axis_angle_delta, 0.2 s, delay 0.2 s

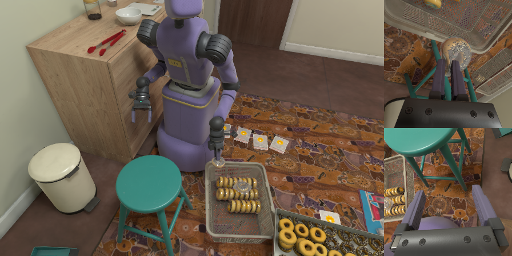R 326 -104 482, 71 35 -62, 34 -93 -13, 68. L 263 265 343, 23 20 -95, 68 67 31, 8. Camera 978 451 1252, -65 -29 -70, -43 90 2

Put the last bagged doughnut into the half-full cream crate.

right position: 0.0 0.0 0.0
left position: -4.0 4.7 -8.0; rotation: -0.03 0.13 0.99 13.5; gripper: 0.8
